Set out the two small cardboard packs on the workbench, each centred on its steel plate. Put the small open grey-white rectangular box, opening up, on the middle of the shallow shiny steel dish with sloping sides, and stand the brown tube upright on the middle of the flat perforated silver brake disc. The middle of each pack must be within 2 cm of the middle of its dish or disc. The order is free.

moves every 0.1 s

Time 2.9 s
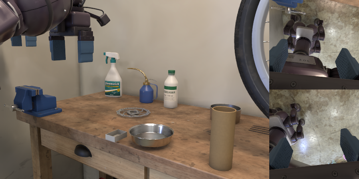C511 R460511407500600501579500438094e429505336 L392503496501600501579500439094e337475561

hold
R505502500501501500500
R514505500501502499500
R526510500503505497500
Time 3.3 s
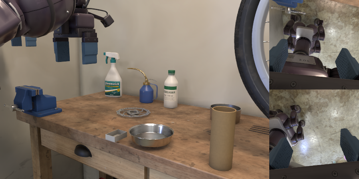C511 R464512407501600502577500437094e429505336 L392503496501600501579500439094e337475561

R537514501505508496500
R545517501506510494500e505504502
R551518501507512492500e507504503
R553518502508513491500e508503503
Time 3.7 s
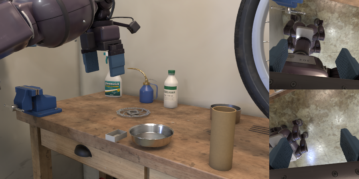C511 R484519407511599510567500425094e431506337 L392503496501600501579500439094e337475561

R554517501508514491500e509501504
R553516501507514490500e510500505
R554515501506515489500e511500506
R554513501506515489500e513499507
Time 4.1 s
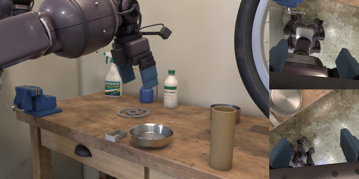C511 R506526407527595516550500413094e435506339 L392503496501600501579500439094e337475561

R554510500506515488500e514499509
R555508499505514488500e517498511
R556509500504514488500e519497513
R557509501504514488500e521496515
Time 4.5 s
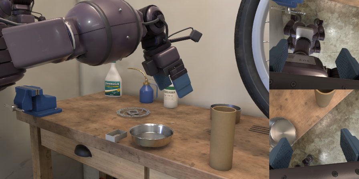C511 R529530407545588514531500405094e442505344 L392503496501600501579500439094e337474561

R556509499504513489500e522496518
R549511500503511490500e520497517
R540514501501509492500
R529515502501507494500
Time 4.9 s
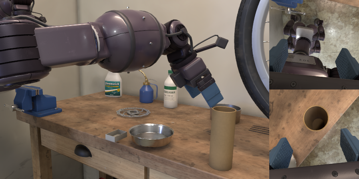C511 R548535407557582509517500401094e451504351 L392503496501600501579500439094e337475561

R519515501501504496500
R510511501
R504505501500501499500
hold
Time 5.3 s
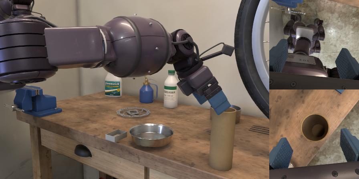C511 R552539407559580508514500401094e453504354 L392503496501600501579500439094e337475561

hold
R501501500
R506505500
R511510499
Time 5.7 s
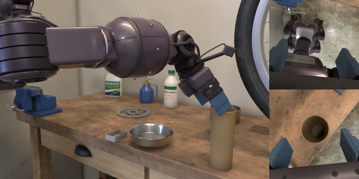C511 R554540407559580508514500401094e454503354 L392503496501600501579500439094e337475561

R516515498
R518518499
R515517500
R511513501
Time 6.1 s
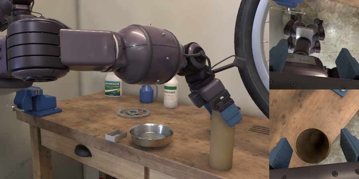C511 R560547407559580508514500401094e458503358 L392503496501600501579500439094e337475561

R508510501
R506509501500500500461
R504506500
R502503500
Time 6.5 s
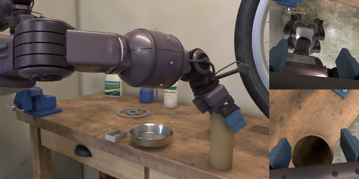C511 R563550407559580508514500401087e460503361 L392503496501600501579500439094e337475561

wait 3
R500500500
hold
R500500500500500500496
R500499500
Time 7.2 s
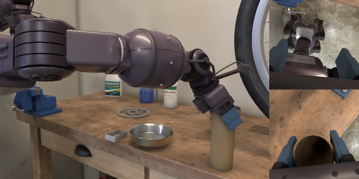C511 R563550407559580508514500401058e460503361 L392503496501600501579500439094e337475561

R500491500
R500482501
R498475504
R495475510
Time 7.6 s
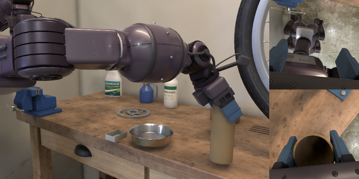C511 R562544408559580508514500401058e460503361 L392503496501600501579500439094e337475561

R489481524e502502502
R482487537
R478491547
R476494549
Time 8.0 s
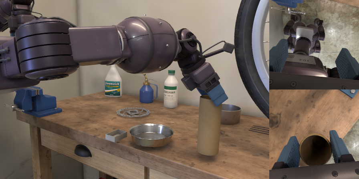C511 R556538422559580508514500401054e461503362 L392503496501600501579500439094e337475561

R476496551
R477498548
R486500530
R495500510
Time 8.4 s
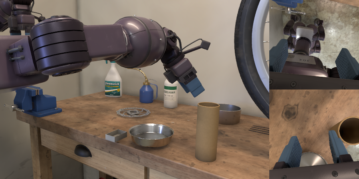C511 R547537440559580508514500401054e465502368 L392503496501600501579500439094e337475561

hold
R500500499500500500539
R500500495500501501500 L500501501
R500499487500503502500
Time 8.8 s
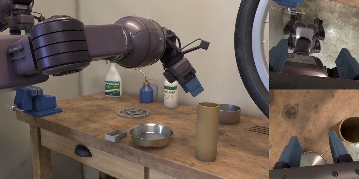C511 R547537439559581508513500401054e465502368 L392503496501600501579500439094e337475561

R499497475500506504500
R498496468499508506500
R499499466499509507500
R500502467500509506500
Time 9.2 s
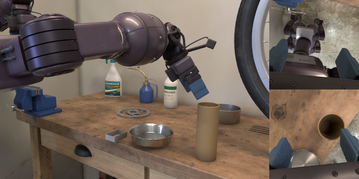C511 R546535427553585501503500400093e462502364 L392503496501600501579500439094e337475561

R502506475500507505500
R504509486500505503500
R503508495
hold
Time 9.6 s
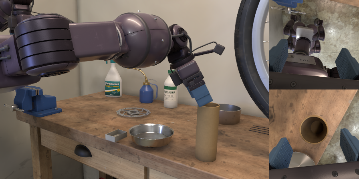C511 R547539420549587498495500400093e461502362 L392503496501600501579500439094e337475561

hold
hold
hold
hold
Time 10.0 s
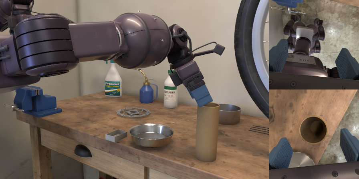C511 R547538420549587498495500400093e461502362 L392503496501600501579500439094e337475561

R501500501
R501500502500500501500
hold
R500501500500500500500
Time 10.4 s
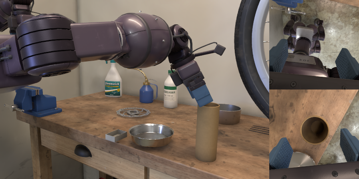C511 R547539421548588498495500400093e461502363 L392503496501600501579500439094e337475561

R500500499
hold
R502502500
R505508499
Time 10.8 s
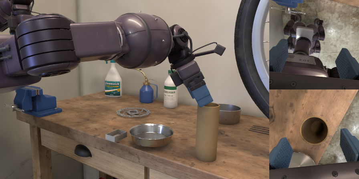C511 R548539421549587498495500400093e461502363 L392503496501600501579500439094e337475561

R509514497
R513519496
R513521496
R511518498
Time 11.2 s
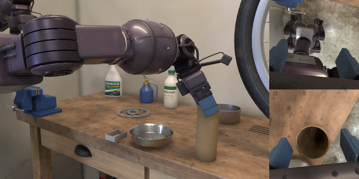C511 R552546419549587498495500400093e463502365 L392503496501600501579500439094e337475561

R507513499
R506510500
R505508500500500500461
R503506500
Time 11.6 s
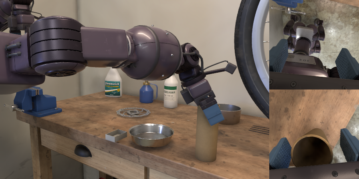C511 R555551419548587498495500400093e464502367 L392503496501600501579500439094e337475561

hold
hold
hold
hold
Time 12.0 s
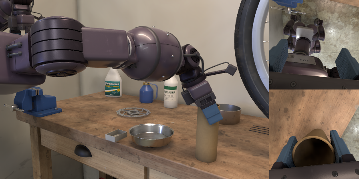C511 R555551419548587498495500400059e465502367 L392503496501600501579500439094e337475561

hold
hold
hold
R500500499
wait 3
R500491500
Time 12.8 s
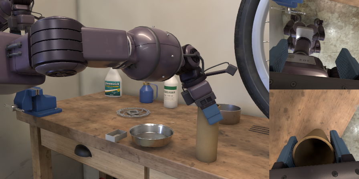C511 R555551419548587498495500400058e464502367 L392503496501600501579500439094e337475561

R499482500
R498475504
R495475510500499500500
R490481524
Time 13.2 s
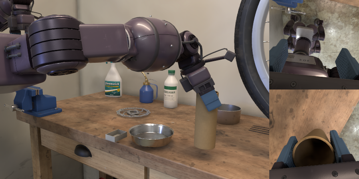C511 R554541421548587498496500400058e464501367 L392503496501600501579500439094e337475561

R484487536500499500500
R479492545500499500500
R476495549500498500500
R476497550
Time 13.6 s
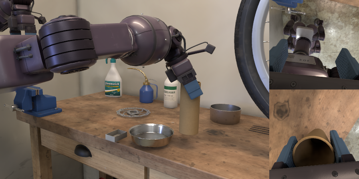C511 R545538441549587499498500400058e468501372 L392503496501600501579500439094e337475561

R476499551500498500500
R476499551500498500500
R476499551500498500500
R476499551500498500500e512499530
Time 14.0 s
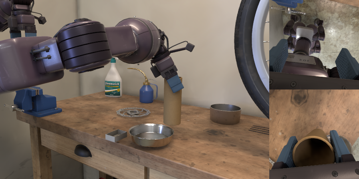C511 R535538462548587500500500400058e473502382 L392503496501600501579500439094e337475561

R476500551500497500500e511497534
R476498551
R476500550500498500500
R477500551500498500500
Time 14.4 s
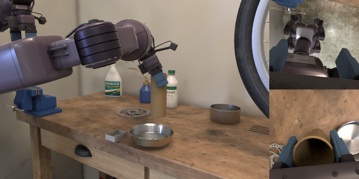C511 R525538484548587502503500400058e478501397 L392504496501600501579500439094e337475561

R476499550500497500500
R476498550e505496542
R477500551500498500500
R477500551500498500500
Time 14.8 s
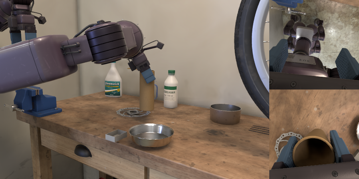C511 R515538505548588503507500400058e481500415 L392503496501600501579500439094e337475561

R476501550500498500500
R476501550500498499500
R477502549500498499500e494499546
R480505543
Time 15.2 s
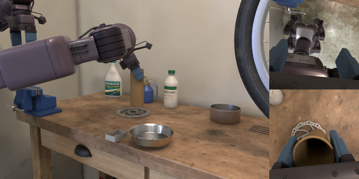C511 R505539526549587504509499400058e480501435 L392503496501600501579500439094e337475561

R484509534501499500500
R491515518
R497517506
R500511500500499500500
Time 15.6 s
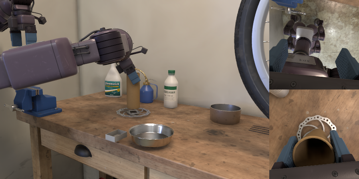C511 R502545533548587505510500400058e478503444 L392504496501600501579500439094e337475561

hold
hold
R500500500
R500501500
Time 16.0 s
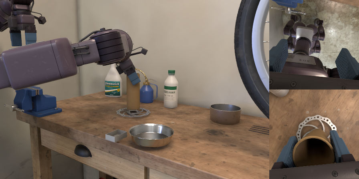C511 R502545533548587505510500401058e478504444 L392503496501600501579500439094e337475561

R500504499
R500508498
R501510498
R500509499
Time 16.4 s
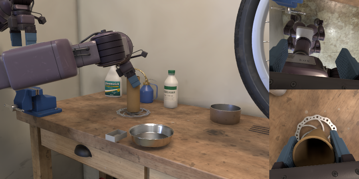C511 R502548532549587505510500401058e479505443 L392503496501600501579500439094e337475561

R500505500
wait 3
R500502500500500500523
hold
hold
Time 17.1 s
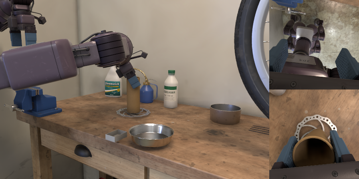C511 R502549532549587505510500401058e479505443 L392503496501600501579500439094e337475561

hold
hold
hold
hold
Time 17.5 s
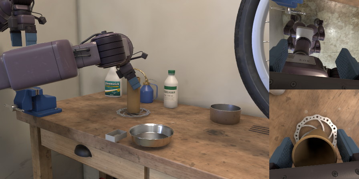C511 R502549532549587505510500401081e479506443 L392503496501600501579500439094e337475561

hold
R498497500500500501512
R494489500
R488479499e498489499
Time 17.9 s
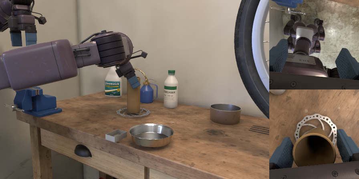C511 R501547532548588505510500401081e479505443 L392504496501600501579500439094e337475561

R484471498e496483500
R483471496500502500500
R484477492500504502500
R487490483499505504500
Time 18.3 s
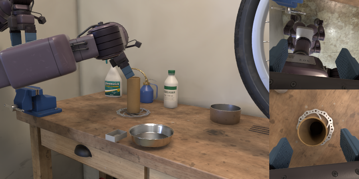C511 R494536530547588504508500400093e478499442 L392503496501600501579500439094e337475561

R490504472499507505500
R493516462500509506500
R494524456500512508500
R495528454500513509500
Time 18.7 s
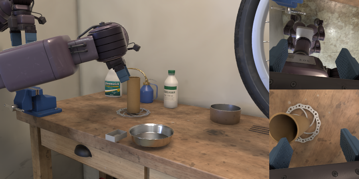C511 R490540516540592499495502400094e480500430 L392503496501600501579500439094e337475561

R496534453499514510500e504506462
R498541452498515512500
R500546452497515513500
R500548451495515513500
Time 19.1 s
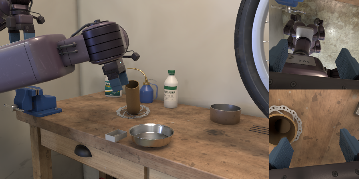C511 R487547496528596500475508403091e481501410 L391503496501600501579500439094e337475561

R500546453495515514500
R497520452500515511500
R492508446503514509500
R493514448503513509500
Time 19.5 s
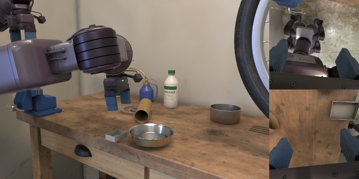C511 R486559475512599496455502411093e477504391 L391502495502600501579500439094e337474560

R497524455502512509500
R498524464502510507500
R496519473503508504500
R496519484502506503500
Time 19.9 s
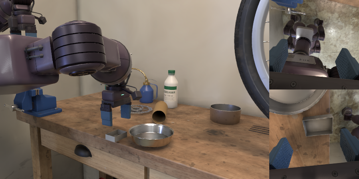C511 R484569460502600499442501418093e471503377 L392503496501600501579500439094e337475561

R499523494
R501518501500502502500
R500507501
hold
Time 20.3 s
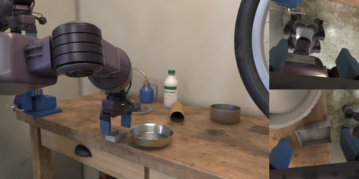C511 R484575458499600500439499421093e471503376 L392503496501600501579500439094e337475561

hold
hold
R501502500
hold
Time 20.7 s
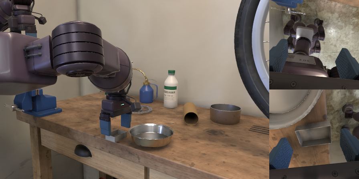C511 R484576458499600500439499421093e471503376 L392504496501600501579500439094e337475561

hold
hold
R501502500
hold
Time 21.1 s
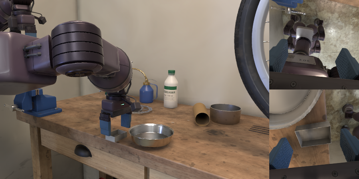C511 R484576458499600500439499421093e471503376 L392504496501600501579500439094e337475561

R500500500
hold
hold
hold
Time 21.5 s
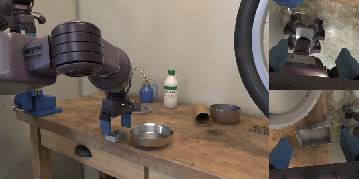C511 R484576458499600500439500421093e471503377 L392503496501600501579500439094e337475561

hold
hold
hold
hold
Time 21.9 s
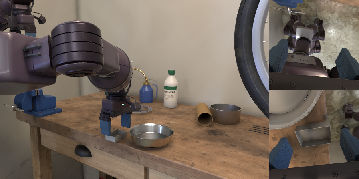C511 R484576458499600500439500421093e471503377 L392503496501600501579500439094e337475561

hold
hold
hold
R501504497
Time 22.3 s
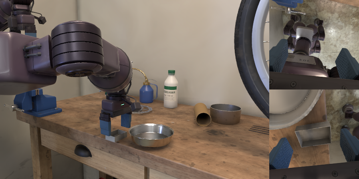C511 R484576458499600500439500421093e471503377 L392503496501600501579500439094e337475561

R503508495500501500500
R503510495
R502510497500501499500
R500509499
